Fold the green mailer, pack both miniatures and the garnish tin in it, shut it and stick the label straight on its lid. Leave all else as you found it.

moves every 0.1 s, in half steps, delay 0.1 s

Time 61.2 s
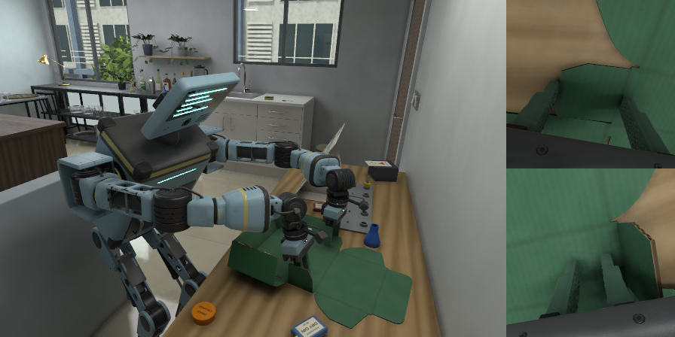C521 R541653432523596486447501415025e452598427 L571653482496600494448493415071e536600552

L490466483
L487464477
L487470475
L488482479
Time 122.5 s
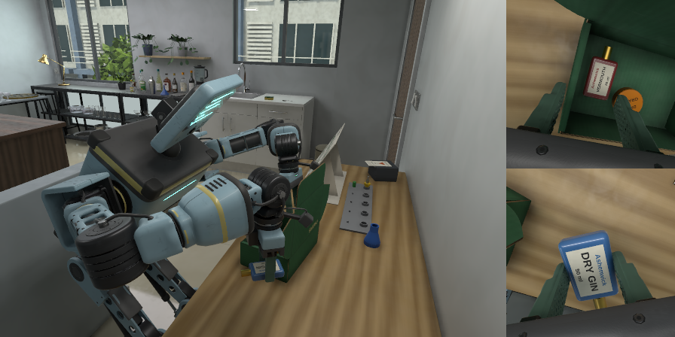C521 R507621405503600503512503401049e443581362 L538627489514597480453489412049e523585577

R486482613498550502500e544462546 L514502558489492508500e472518565
R513480614497548505500e562456567 L513504553489492508500e469514557
R535480611497548505500e572462585 L509506547491494508500
R545482601496542503500e564470587 L508508541491494508500
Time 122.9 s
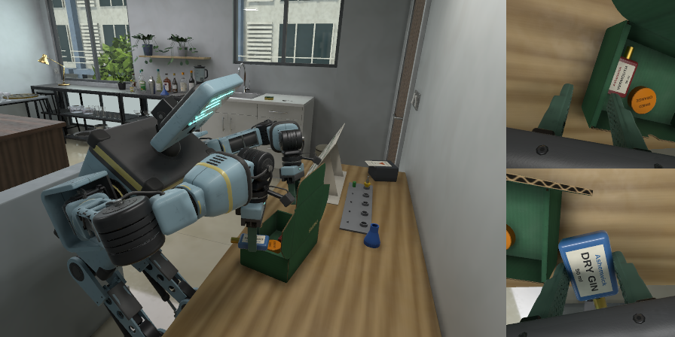C521 R505617429501600501475501403049e455573376 L541627501510596473459479411040e517588590

R531488561498526500500 L505504524
R510494520
hold
hold
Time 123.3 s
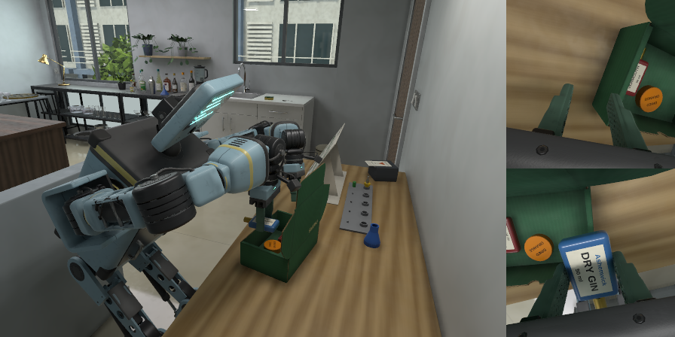C521 R511615440500600500460500408049e460570383 L542628505508595470461476411040e515590593

hold
hold
B499502499
B498507495
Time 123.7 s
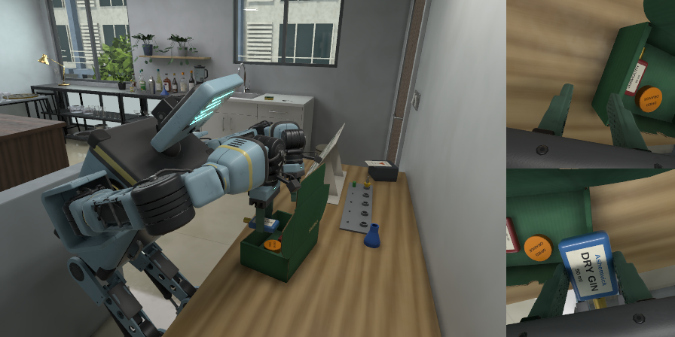C521 R511615440500600500460500408049e460571383 L542628505508595471461476411040e515590593

L500500502 B496514490
B493522486
B491527482
B490531479
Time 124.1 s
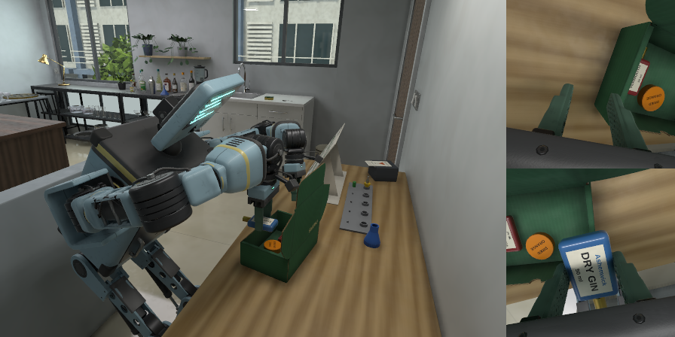C521 R510615442500600500458500409049e458571387 L543628507507595471459476412040e518590596

B490533478
B490533478
B491531479
B492528481
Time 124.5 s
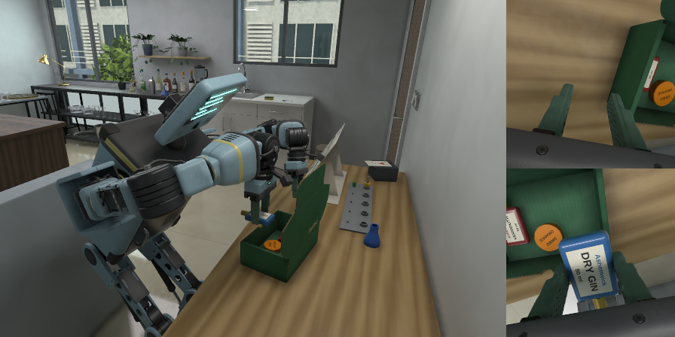C521 R508615451500600500452500412049e452571398 L545628513505595470453476415040e526590603

B493523485
B495516489
B497508494
hold
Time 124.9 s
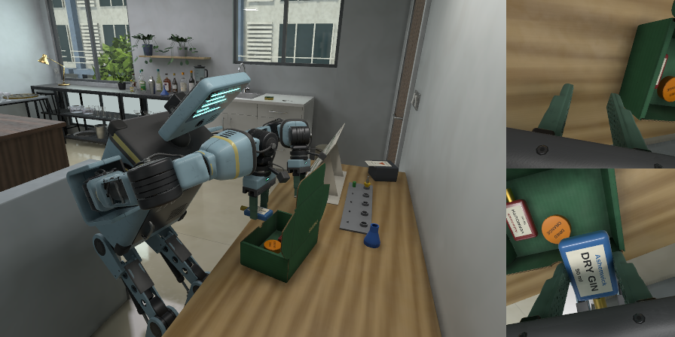C521 R507615457500600500448500415049e449571407 L547628517504595470449476417040e533590608

hold
hold
hold
hold
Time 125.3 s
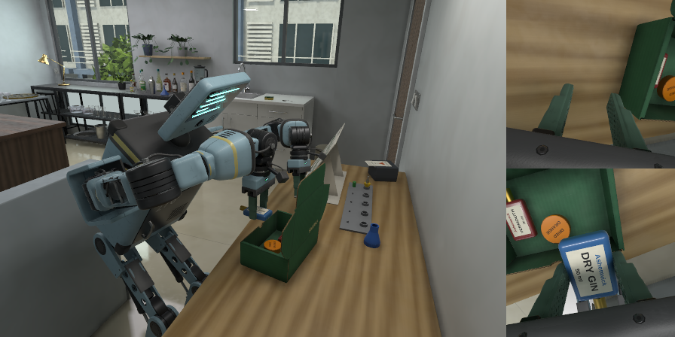C521 R507615456500600500448500415049e449571407 L547628517504595470449476417040e532590608

R523516488
R548536473
R556550467
R551554471
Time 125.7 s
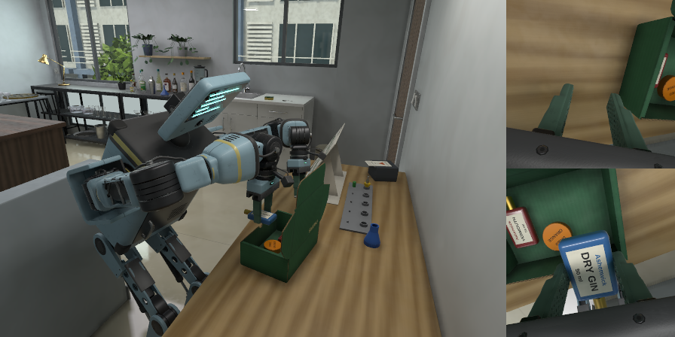C521 R513620453500600500448500415049e452575408 L547628517504595470449476417040e532590608

R535564479
R519572487e509534497
R507572495e504528494
R500568500
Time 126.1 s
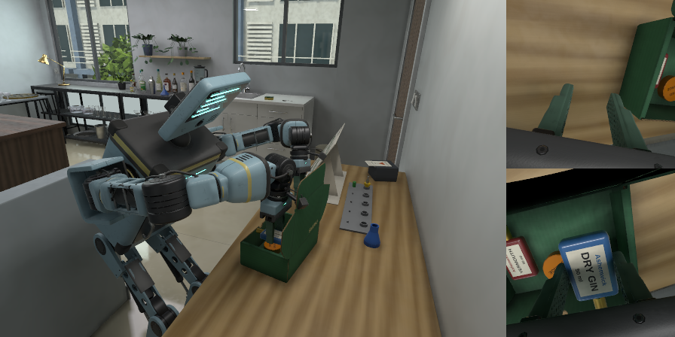C521 R520634449500600500448500415049e455583408 L547628517504595470449476417040e532590608

R498566501
R498564501
R500546500
R500528500500498500500
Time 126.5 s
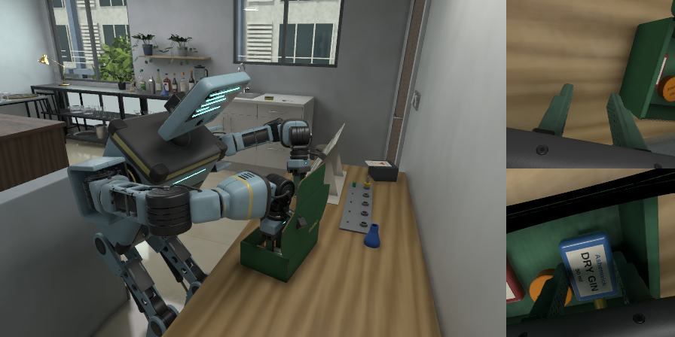C521 R520647449500600500448500415049e456588407 L547628517504595470449476417040e532590608

R500518500
R500514500
R500508500
R500504500500500500510
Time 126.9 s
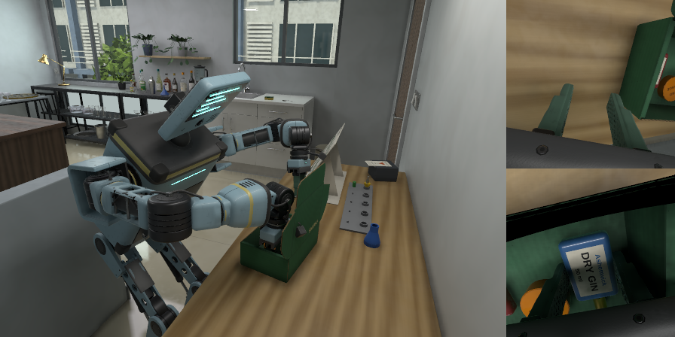C521 R520652449500600500448500414049e456591407 L547628517504595470449476417040e532590608

R500500500500500500507
hold
hold
hold
hold
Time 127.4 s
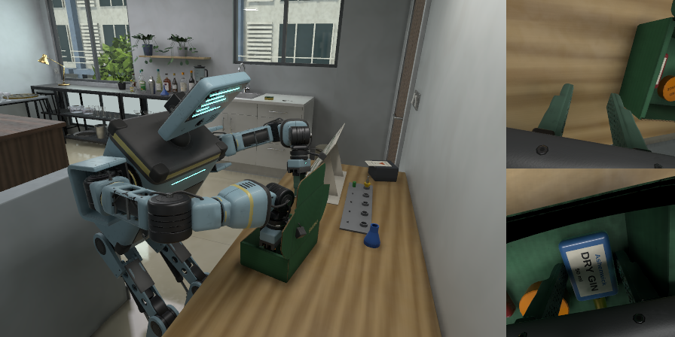C521 R520652449500600500448500414056e456591407 L547628517504595470449476417040e532590608

R500498500 L500498500
R500488500e499504498 L500488500e504506499
R500476500e497508499 L500476500e502506495
R500466500e498504501 L500468500e504496494
R500458500e497492503 L500458500e502486495
